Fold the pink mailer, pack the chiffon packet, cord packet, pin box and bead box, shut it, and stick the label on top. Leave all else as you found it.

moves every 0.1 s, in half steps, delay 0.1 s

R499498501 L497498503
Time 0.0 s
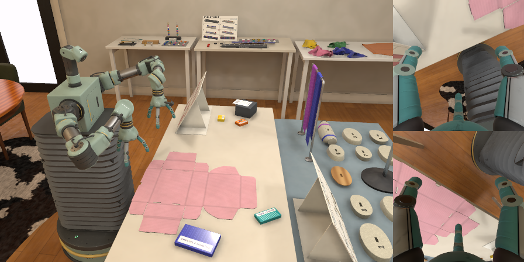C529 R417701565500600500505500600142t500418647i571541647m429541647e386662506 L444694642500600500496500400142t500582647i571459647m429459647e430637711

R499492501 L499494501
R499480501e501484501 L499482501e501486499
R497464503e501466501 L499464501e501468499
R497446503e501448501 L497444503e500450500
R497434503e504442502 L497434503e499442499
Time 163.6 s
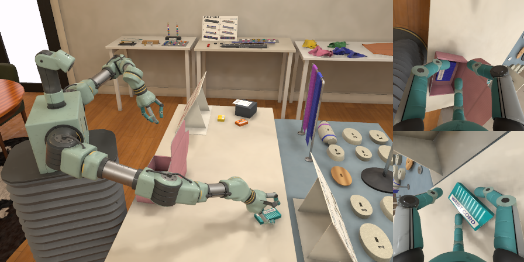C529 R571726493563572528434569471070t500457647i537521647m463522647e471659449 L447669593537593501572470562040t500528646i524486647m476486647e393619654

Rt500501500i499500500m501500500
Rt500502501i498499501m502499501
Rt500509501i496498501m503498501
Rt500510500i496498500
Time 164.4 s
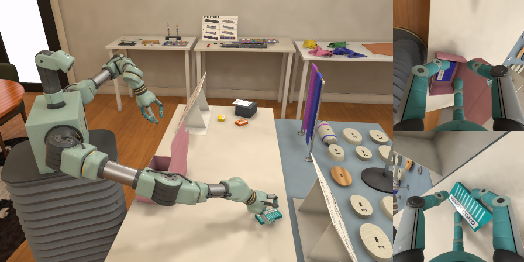C529 R571726493564572528434569471052t500470646i531517647m469517647e471660451 L446669593537593501572470562040t500528646i524486647m476486647e393619654

Rt500507498i487494496m513494496
Ri487495496
hold
hold
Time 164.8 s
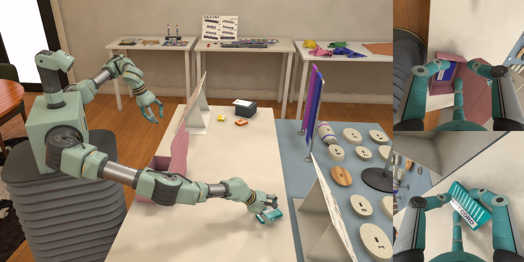C529 R571726493564572528434569471043t500477644i530513646m470513646e471660451 L446669593537593501572470562040t500528646i524486647m476486647e393619654

hold
R494494500
R494484500
R494468500
R496430501
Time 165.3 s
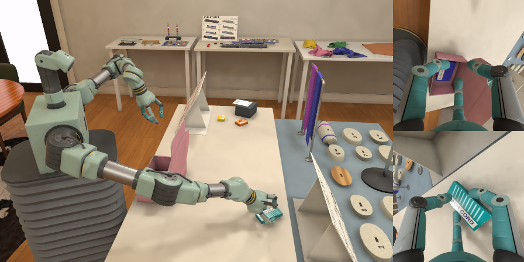C529 R571725493564572528434569471043t500477644i530513646m469513646e471660451 L446669593537593501572470562040t500528646i524486647m476486647e393619654

R496402501
R496412501
hold
R494486500
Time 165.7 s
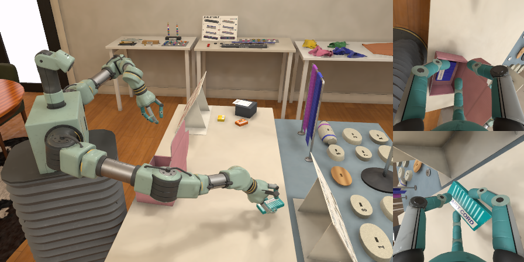C529 R571712493564572528434570471043t500477644i530513646m469513646e472652446 L446669593537593501572470562040t500528646i524486647m476486647e393619654

hold
hold
hold
hold
R494494500
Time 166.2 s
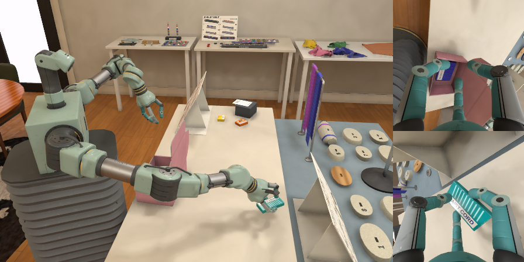C529 R571712493564572528434569471043t500477644i530513646m469513646e472651446 L446669593537593501572470562040t500528646i524486647m476486647e393619654

R496494498
R496494498
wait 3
B499501498
B499503495
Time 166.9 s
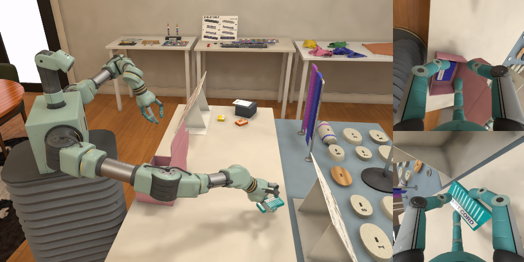C529 R571711493564572527434569471043t500477644i530513646m469513646e472651445 L446669593537593501572470562040t500528646i524486647m476486647e393619654

B498505492
B498506490
B497507488
B497509486
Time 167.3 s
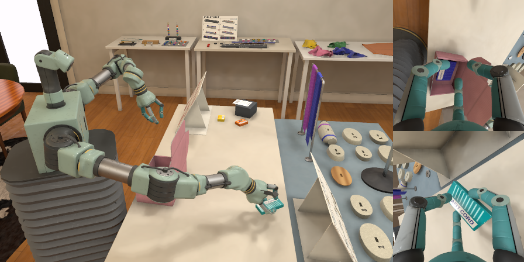C529 R569711490564572526433569472043t500477644i530513646m469513646e470651444 L447669592537593501574470561040t500528646i524486647m476486647e394619655

B496510484
B496510483
B496510483
B496510483
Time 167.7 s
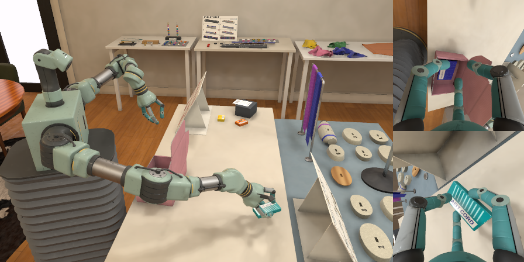C529 R565711485565572524432569475043t500477644i530513646m469513646e464651443 L447669592537593499576470558040t500528646i524486647m476486647e397619656

B496510483
B496510484
B496509485
B496508486
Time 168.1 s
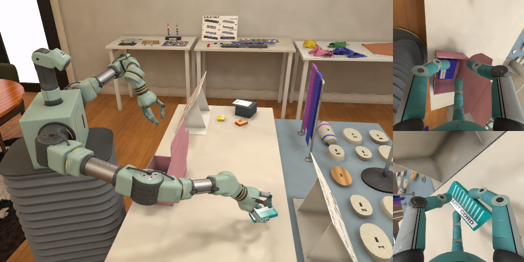C529 R561711479566572521431569478043t500477644i530513646m469513646e458651442 L448669591537593497579470554040t500528646i524486647m476486647e401619658

B497507488
B498506491
B498504493
B499502496
